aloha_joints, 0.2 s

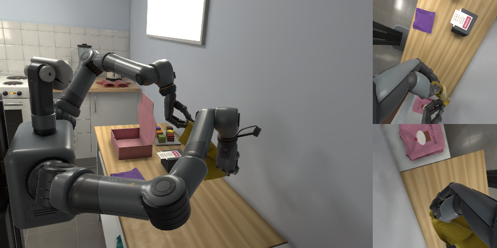R joints 81 65 -54 100 94 -88 -162, 658 -158 1047, 67 48 -56, -46 -33 -83, 0, tips 15 49 119, 24 54 124, 6 56 124, -13 51 121. L joints 142 64 -102 112 124 -67 -138, 542 18 1161, 77 -42 -48, 42 -23 88, 0, tips 17 -42 123, 24 -55 124, 6 -52 125, -13 -48 121. Torso joints 536. Base. Camera 122 -859 1478, 40 86 -32, 91 -39 9
[2.480, 1.117, -1.775, 1.961, 2.159, -1.171, -2.404, 0.00, 0.017, -0.042, 0.123, 0.024, -0.055, 0.124, 0.006, -0.052, 0.125, -0.013, -0.048, 0.121, 1.413, 1.137, -0.949, 1.743, 1.641, -1.538, -2.831, 0.00, 0.015, 0.049, 0.119, 0.024, 0.054, 0.124, 0.006, 0.056, 0.124, -0.013, 0.051, 0.121, 0.536, 0.000, 0.000, 0.000]

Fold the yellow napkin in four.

[2.480, 1.116, -1.775, 1.961, 2.159, -1.171, -2.404, 0.00, 0.021, -0.070, 0.109, 0.023, -0.038, 0.116, 0.006, -0.041, 0.119, -0.013, -0.048, 0.121, 1.407, 1.137, -0.951, 1.749, 1.637, -1.533, -2.829, 0.00, 0.018, 0.048, 0.118, 0.024, 0.052, 0.122, 0.006, 0.055, 0.122, -0.014, 0.058, 0.121, 0.536, 0.000, 0.000, 0.000]
